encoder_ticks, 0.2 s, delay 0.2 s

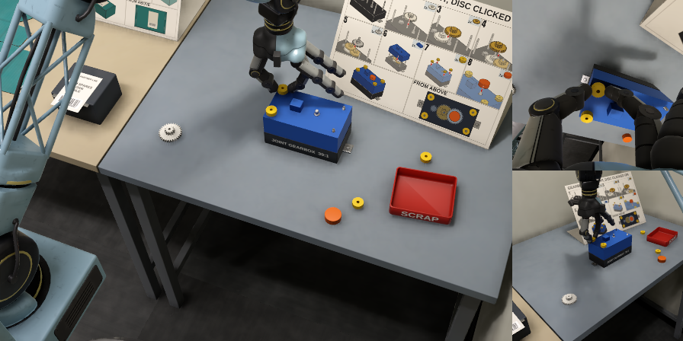R joints 11 41 -11 92 10 48 48, 749 -236 118, 0 0 -100, 28 -96 0, 19, tips 0 -21 176, 30 128 154, 0 21 177, -30 126 155. Torso joints 484. Base. Camera -259 -683 1291, 52 28 -80, 39 -92 -6
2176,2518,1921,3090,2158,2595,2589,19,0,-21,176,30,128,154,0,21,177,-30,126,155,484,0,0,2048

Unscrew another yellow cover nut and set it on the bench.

2267,2512,2051,3090,2042,2589,2154,4,0,-10,172,30,128,154,0,15,175,-30,126,155,484,0,0,2048
